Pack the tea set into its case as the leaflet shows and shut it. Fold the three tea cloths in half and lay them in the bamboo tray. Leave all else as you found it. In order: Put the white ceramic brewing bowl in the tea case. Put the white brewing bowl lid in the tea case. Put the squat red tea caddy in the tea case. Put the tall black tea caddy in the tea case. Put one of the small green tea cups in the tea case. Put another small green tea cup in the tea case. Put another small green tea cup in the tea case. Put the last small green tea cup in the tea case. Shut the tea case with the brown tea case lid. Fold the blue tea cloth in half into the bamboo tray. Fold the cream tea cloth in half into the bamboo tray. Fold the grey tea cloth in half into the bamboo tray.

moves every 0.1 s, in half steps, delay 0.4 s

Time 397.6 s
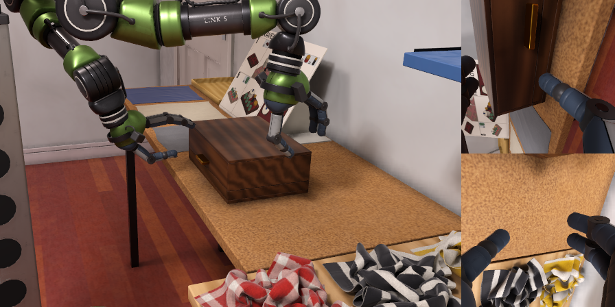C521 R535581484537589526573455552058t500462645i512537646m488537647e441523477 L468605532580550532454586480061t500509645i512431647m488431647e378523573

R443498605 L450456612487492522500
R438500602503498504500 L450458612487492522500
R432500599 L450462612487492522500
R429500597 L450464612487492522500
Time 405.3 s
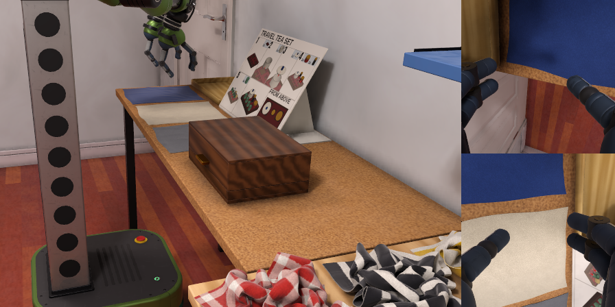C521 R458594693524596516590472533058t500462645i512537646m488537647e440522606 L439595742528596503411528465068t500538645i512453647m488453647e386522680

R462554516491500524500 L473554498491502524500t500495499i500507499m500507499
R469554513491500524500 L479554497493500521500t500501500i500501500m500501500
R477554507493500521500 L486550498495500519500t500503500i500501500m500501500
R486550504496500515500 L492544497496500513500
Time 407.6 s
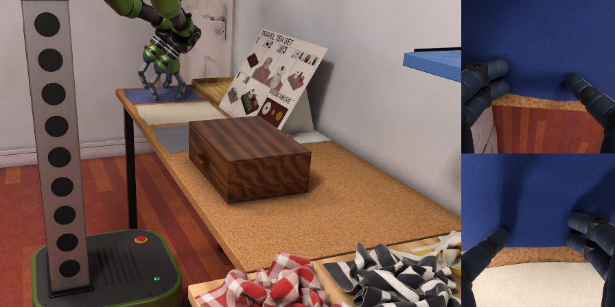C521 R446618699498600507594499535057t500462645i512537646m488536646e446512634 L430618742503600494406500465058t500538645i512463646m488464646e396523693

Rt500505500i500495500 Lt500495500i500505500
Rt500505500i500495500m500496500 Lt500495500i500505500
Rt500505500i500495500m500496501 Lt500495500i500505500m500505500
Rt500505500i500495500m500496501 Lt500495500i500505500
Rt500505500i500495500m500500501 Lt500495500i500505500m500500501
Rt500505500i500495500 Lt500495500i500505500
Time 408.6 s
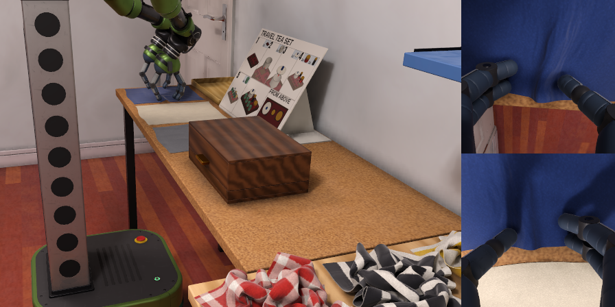C521 R446618699499600507594499535044t500470645i512527647m488534647e446512634 L431618742503600494406501465042t500528645i512472646m488465646e396523693

Rt500505500i500495500 Lt500495500i500505500
Rt500505500i500495500 Lt500495500i500505500
Rt500506500i500495500 Lt500495500i500505500
Rt500506500i500495500 Lt500495500i500505500
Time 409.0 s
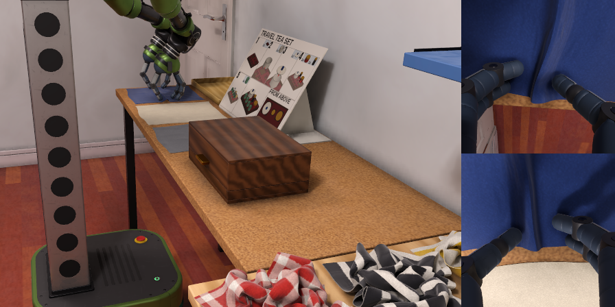C521 R446618699498600507594499535037t500475646i512522646m488535647e446512634 L430618742503600494406501465035t500523645i512477646m488464647e396523692

Rt500506500i500495500 Lt500495500i500505500
Rt500501499i500495500 Lt500495500i500505500
Ri500495500 Lt500495500i500505500m500501500
Ri500495500m500499500 Lt500495500i500505500
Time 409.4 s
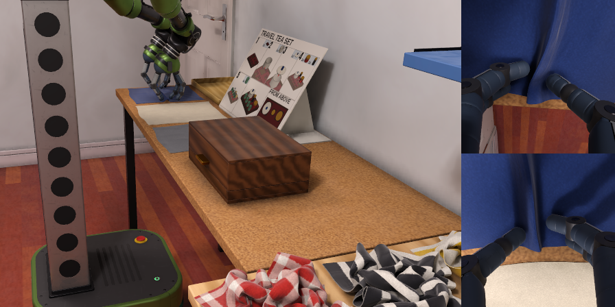C521 R446618699498600507594499535030t500479646i512516647m488535647e446512634 L431618742503600494406501465025t500516645i512484646m488464647e396523693

Ri500495500 Lt500495500i500505500
Ri500495500 Lt500495500i500505500
Ri500495500 Lt500495500i500506500
Ri500494500 Lt500495499i500507499
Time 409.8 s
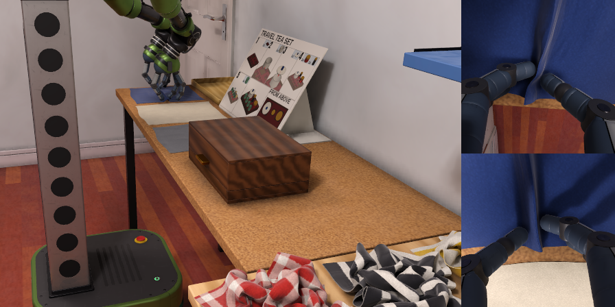C521 R446618699498600507594499535025t500481646i512510647m488535647e446512634 L430618742503600494406501465016t500510645i512489647m488464646e396523693

Rt500505498i500496498m500496499 Lt500494497i500506497m500504499
Rt500516494i500489494m500487498 Lt500484491i500515493m500513498
Rt500525488i500483489m500478495 Lt500475484i500523488m500521495
Rt500523488i500483490m500477495 Lt500474483i500525487m500520495
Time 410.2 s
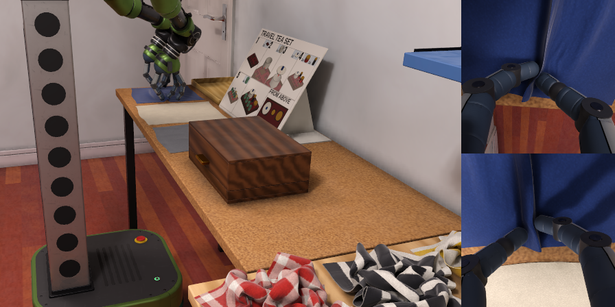C521 R446618699498600507594499535023t500481645i512505647m488535646e446512634 L431618742503600494406500465011t500506646i512492648m488465646e396523693

Rt500521489i500481490m500484496 Li500526486
Rt500520490i500479489m500492498 Lt500477485i500527486
Ri500478489m500496499 Li500528486m500506499
Rt500519490
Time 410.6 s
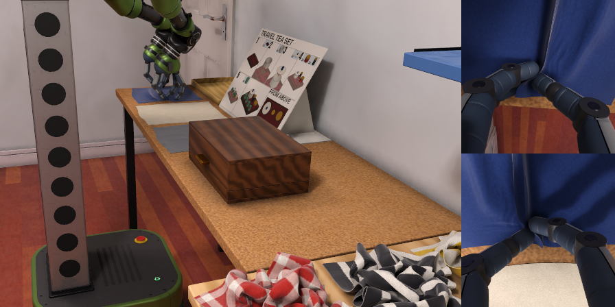C521 R446618700498600507594499535010t500488643i512500645m488530645e447512634 L431618742503600493407500464003t500502644i512492648m488472645e396523693

Rt500520489m500497499
Li500529486m500507498
Rt500520489
hold
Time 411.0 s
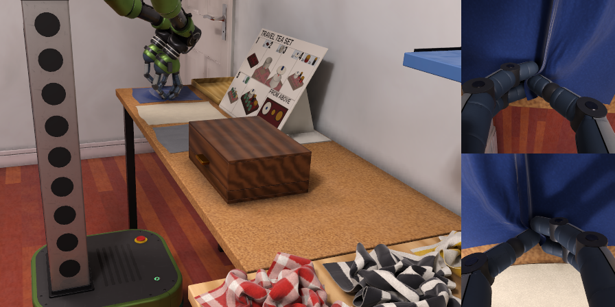C521 R446618700498600507594500535000t500493642i512501646m488510641e447512634 L430618742503600493407500464000t500498643i512491648m488484643e396523693

Rt500520488m500497499
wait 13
R500490498502500498500 L498492498501500496500
R500480498503500493500 L498480498503500493500
R500464498504500487500t500520488 L498464498506500487500i500529485
R497452496506500483500 L497450496508500483500
R499442496507500479500 L499442496509498478500
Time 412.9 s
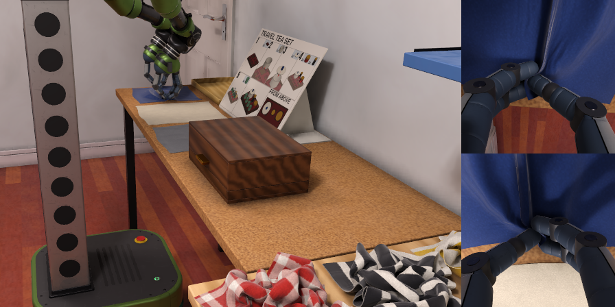C521 R446618700498600507594500535000t500494642i512502646m488509641e447512634 L430618742503600493407500464000t500498643i512492648m488484643e396523693

R499438496509500476500 L500438498509498478500
R502436498511502476500 L502436500509498476500
R506436499509502476500 L504436501509500476500
R508436501509502476500 L506436501509500476500
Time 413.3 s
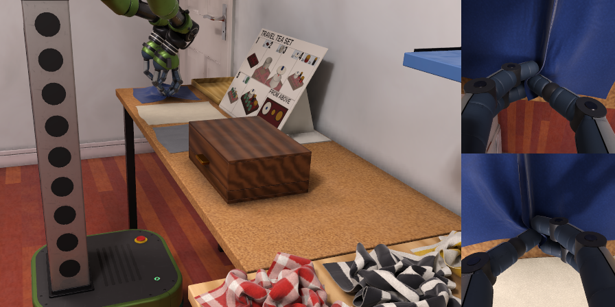C521 R446614700503600509593494535000t500494642i512502647m488509641e444515627 L430614742508600496407506465000t500498643i512492648m488484643e393523688

R510436501509502478500 L508436501509500478500
R512438500507500481500 L512436500507500481500
R516438502506500483500 L516438502506500485500
R523440503506500485500 L521440503506498485500
